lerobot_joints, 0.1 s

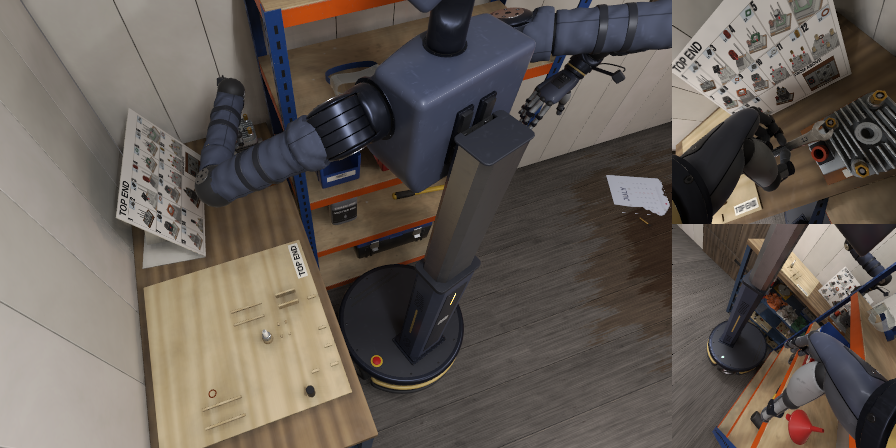R joints 72 143 -118 115 124 -70 -132, 17 -467 242, 0 0 -100, 13 99 0, 96, tips 15 -12 123, 21 106 124, 4 106 125, -13 107 122, -28 104 102. L joints 41 45 -51 95 40 -102 111, 516 314 187, -9 -28 -95, -22 -93 30, 2, tips 18 -34 107, 19 -56 109, 6 -45 63, -10 -43 56, -22 -42 51. Torso joints 932. Base. Camera -416 558 1135, 47 -30 -83, -58 -81 -4
{"right_j1.pos": 72.0, "right_j2.pos": 142.9, "right_j3.pos": -118.0, "right_j4.pos": 115.3, "right_j5.pos": 123.5, "right_j6.pos": -69.7, "right_j7.pos": -132.0, "right_grip.pos": 100, "right_thumb_x.pos": 15.0, "right_thumb_y.pos": -12.0, "right_thumb_z.pos": 123.1, "right_index_x.pos": 21.1, "right_index_y.pos": 105.7, "right_index_z.pos": 124.2, "right_middle_x.pos": 4.0, "right_middle_y.pos": 106.2, "right_middle_z.pos": 125.3, "right_ring_x.pos": -12.5, "right_ring_y.pos": 106.7, "right_ring_z.pos": 121.6, "right_little_x.pos": -28.1, "right_little_y.pos": 104.4, "right_little_z.pos": 102.2, "left_j1.pos": 41.3, "left_j2.pos": 45.5, "left_j3.pos": -50.6, "left_j4.pos": 95.1, "left_j5.pos": 40.4, "left_j6.pos": -102.0, "left_j7.pos": 111.0, "left_grip.pos": 2, "left_thumb_x.pos": 17.8, "left_thumb_y.pos": -33.7, "left_thumb_z.pos": 106.7, "left_index_x.pos": 18.8, "left_index_y.pos": -56.3, "left_index_z.pos": 108.6, "left_middle_x.pos": 6.4, "left_middle_y.pos": -45.2, "left_middle_z.pos": 62.5, "left_ring_x.pos": -10.0, "left_ring_y.pos": -42.8, "left_ring_z.pos": 55.8, "left_little_x.pos": -21.8, "left_little_y.pos": -42.0, "left_little_z.pos": 50.7, "t1.pos": 932.0, "forward.pos": 0.0, "left.pos": 0.0, "turn_left.pos": 0.0}

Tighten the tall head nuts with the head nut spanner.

{"right_j1.pos": 72.0, "right_j2.pos": 142.9, "right_j3.pos": -118.0, "right_j4.pos": 115.2, "right_j5.pos": 123.5, "right_j6.pos": -69.7, "right_j7.pos": -132.0, "right_grip.pos": 100, "right_thumb_x.pos": 14.9, "right_thumb_y.pos": -11.9, "right_thumb_z.pos": 123.1, "right_index_x.pos": 21.1, "right_index_y.pos": 105.6, "right_index_z.pos": 124.3, "right_middle_x.pos": 3.9, "right_middle_y.pos": 106.2, "right_middle_z.pos": 125.3, "right_ring_x.pos": -12.6, "right_ring_y.pos": 106.7, "right_ring_z.pos": 121.6, "right_little_x.pos": -28.1, "right_little_y.pos": 104.4, "right_little_z.pos": 102.2, "left_j1.pos": 40.1, "left_j2.pos": 46.6, "left_j3.pos": -50.2, "left_j4.pos": 97.1, "left_j5.pos": 40.7, "left_j6.pos": -102.2, "left_j7.pos": 111.9, "left_grip.pos": 0, "left_thumb_x.pos": 18.8, "left_thumb_y.pos": -39.7, "left_thumb_z.pos": 102.8, "left_index_x.pos": 19.3, "left_index_y.pos": -51.1, "left_index_z.pos": 106.4, "left_middle_x.pos": 6.3, "left_middle_y.pos": -45.3, "left_middle_z.pos": 62.5, "left_ring_x.pos": -10.1, "left_ring_y.pos": -43.0, "left_ring_z.pos": 55.4, "left_little_x.pos": -21.4, "left_little_y.pos": -41.5, "left_little_z.pos": 51.6, "t1.pos": 932.0, "forward.pos": 0.2, "left.pos": 0.0, "turn_left.pos": 0.0}
